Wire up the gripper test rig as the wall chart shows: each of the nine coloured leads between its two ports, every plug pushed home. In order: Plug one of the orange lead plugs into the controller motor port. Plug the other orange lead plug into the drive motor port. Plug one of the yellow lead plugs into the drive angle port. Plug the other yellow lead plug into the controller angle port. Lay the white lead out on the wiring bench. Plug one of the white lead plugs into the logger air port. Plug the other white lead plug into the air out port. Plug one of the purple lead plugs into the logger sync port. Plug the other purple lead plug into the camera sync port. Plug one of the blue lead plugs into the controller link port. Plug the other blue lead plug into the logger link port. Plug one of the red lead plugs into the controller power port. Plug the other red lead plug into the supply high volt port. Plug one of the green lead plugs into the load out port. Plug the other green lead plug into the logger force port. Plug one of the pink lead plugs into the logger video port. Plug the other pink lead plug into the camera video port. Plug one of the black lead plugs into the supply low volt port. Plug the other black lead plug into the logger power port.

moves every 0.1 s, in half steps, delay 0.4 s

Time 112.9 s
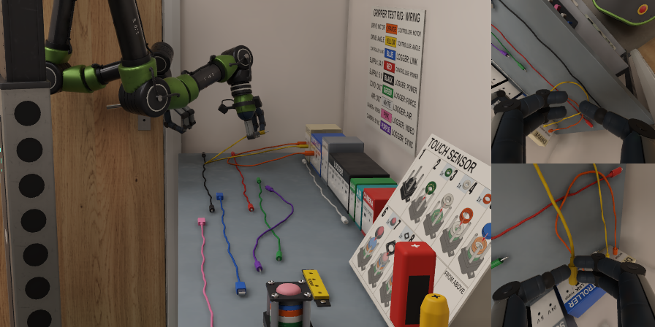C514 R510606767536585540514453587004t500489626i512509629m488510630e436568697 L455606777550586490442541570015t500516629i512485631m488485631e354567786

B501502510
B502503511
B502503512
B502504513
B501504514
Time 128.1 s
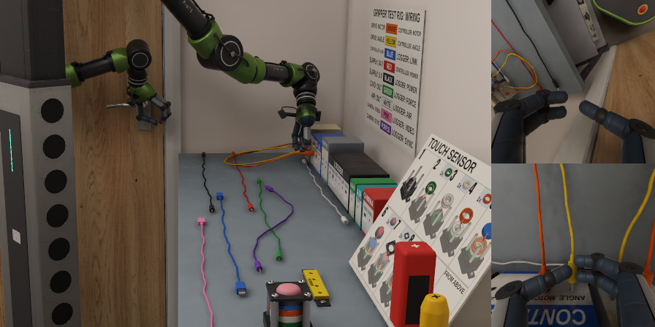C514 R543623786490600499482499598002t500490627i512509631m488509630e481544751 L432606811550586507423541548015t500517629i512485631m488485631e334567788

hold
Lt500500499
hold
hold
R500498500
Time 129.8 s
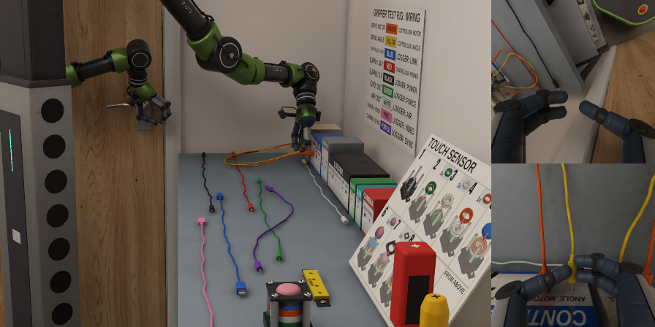C514 R543623786490599500480498598002t500490627i512509632m488509631e481545750 L432606811550586507423541548015t500517629i512485631m488485631e334567788

R530492503t500510494i500489491m500489494
R501500499500500500500i500487491m500488494
Rt500510494
Lt500500499
hold
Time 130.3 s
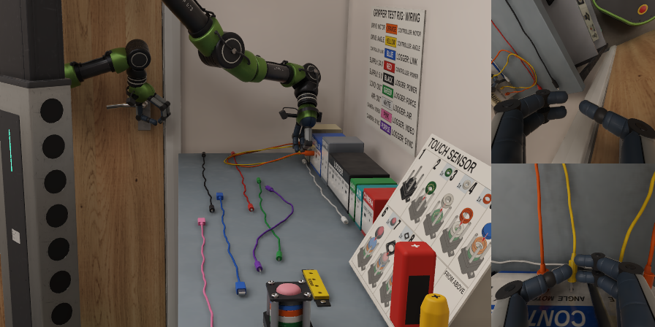C514 R543624786489599499480499598003t500490627i512510633m488510631e483542752 L432606811550586507423541548015t500516630i512485631m488485631e334567788

hold
hold
hold
R500498497
R497498497
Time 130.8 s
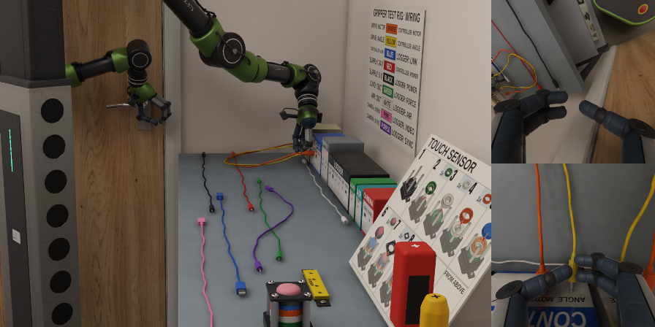C514 R544624786489599499480499598002t500491627i512510634m488510631e483543751 L432606811550586507423541548015t500516629i512485631m488485631e334567788

hold
R496500499
Rt500509494i500490492m500489494
R496498499t500507496i500492493m500491495
Ri500492494 Lt500501501
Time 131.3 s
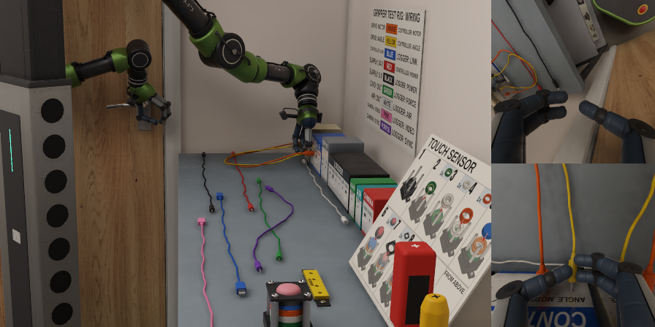C514 R544624786489599499480499598002t500491627i512510633m488509631e482543751 L432606811550586507423541548015t500516629i512485631m488485631e334567788

hold
hold
hold
hold
R493498499
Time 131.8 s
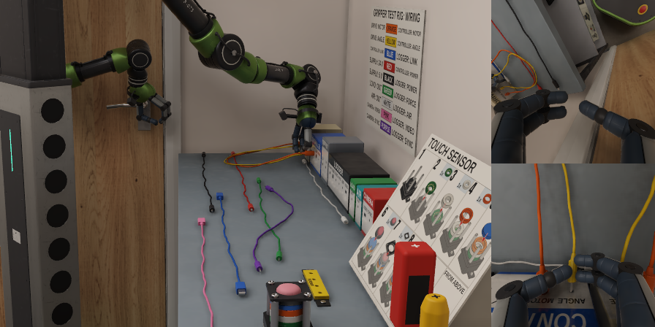C514 R543624786489599499480499598002t500490627i512510633m488509631e482544751 L432606811550586507423541548015t500516629i512485631m488485631e334567788

R486496498
R474492495 Lt500499500
R462490495501500499500
R451488491503500497500 Lt500499499
R444488484504500496500
R446488473507502493500
R452490461507504490500t500508495i500492495m500491494
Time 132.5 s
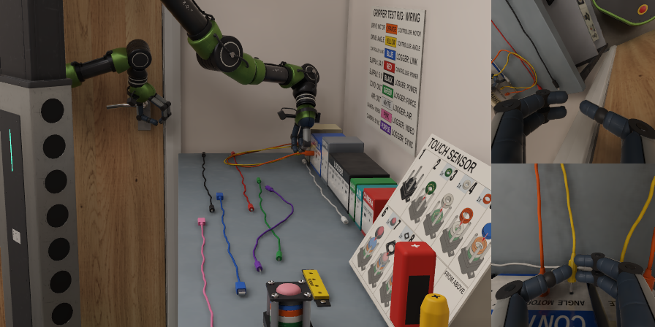C514 R542624786489599499480499598002t500490627i512510633m488509631e480545750 L432606811550586507423541548015t500517630i512485631m488485631e334567788

R461494445507506487500t500509494i500491494m500490494 Lt500501500
R469498433507508487500t500511493i500490494m500489493
R474500425505508486500t500508495i500493495m500491494
R478500420505508486500 Lt500501501
R478500420502508489500
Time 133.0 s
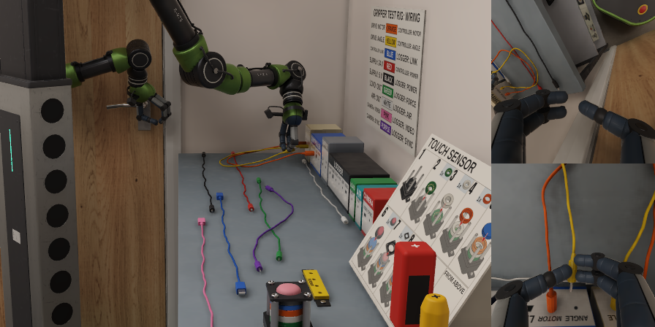C514 R532622783493600502480496598002t500490627i512510633m488509631e468556742 L432606811550586507423541548014t500516629i512485631m488485631e334567788

R480500422500508492500m500491495
R481504426498508496500
R484506431497508497500 Lt500499500
R486512444494506500500
R491516459493504505500
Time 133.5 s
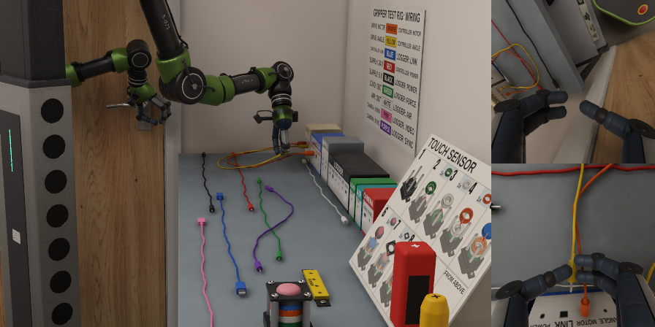C514 R527622769503600506485494599002t500490627i512510633m488509631e456565728 L432606811550586507423541548015t500517630i512485631m488485631e334567788

R493524475492504506500
R498528487493502507500
R498532496495502506500
R499532499496500504500i500494496
R497530500
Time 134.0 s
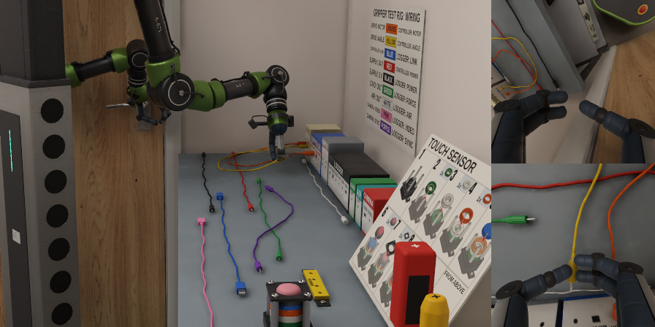C514 R524623756504600504490496599002t500490627i512510633m488509631e450568722 L432606811550586507423541548015t500517630i512485631m488485631e334567788

R497526500 Lt500500499
R499520499
R499514499
R499508499
Lt500500501
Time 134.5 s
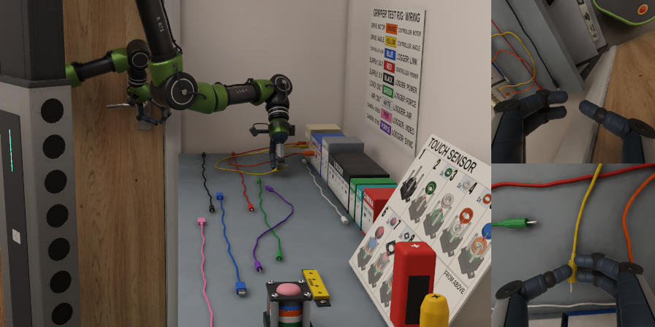C514 R524630755500600500491500600002t500490627i512510633m488509631e452567723 L432606811550586507423541548015t500516630i512485631m488485631e334567788

hold
Rt500509493m500489493
Rt500511492i500493497m500488492
Rt500512492i500492497m500487492
Rt500509494i500494497m500490494
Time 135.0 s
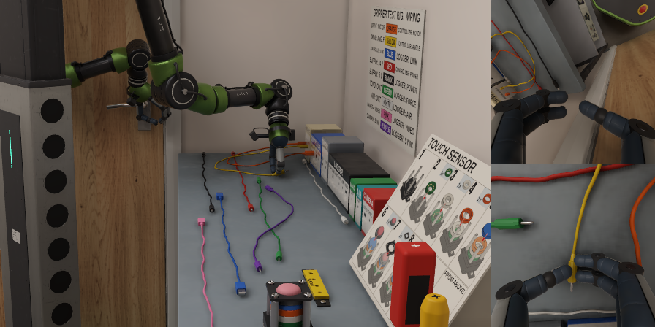C514 R524633755500600500491500600002t500490627i512510632m488509631e452567723 L432606811550586507423541548015t500516629i512485631m488485631e334567788

R499496499t500503498i500498499m500496498
R499490499t500499500i500501500m500501500
R499468499504500496500t500498500i500502500m500502500 Lt500501499
R499446499505500491500t500496500i500504500m500504500
R497422497511500485500i500505500m500505500 Lt500500499
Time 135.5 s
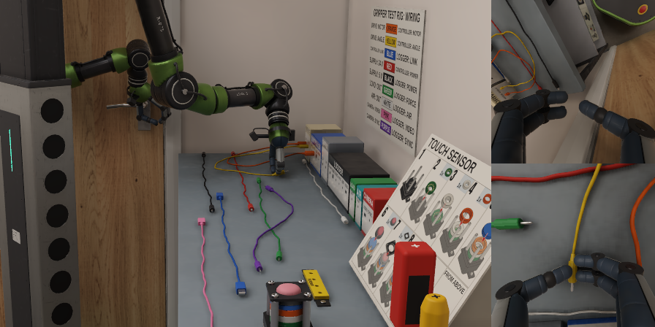C514 R524633755500600500491500600002t500490627i512510632m488510631e452567723 L432606811550586507423541548015t500516630i512485631m488485631e334567788

R494410497512500481500t500497502i500504499
R496416499515500481500t500498502 Lt500500501
R496434499512500484500t500498502 Lt500500501
R497460497508500488500
R499480499
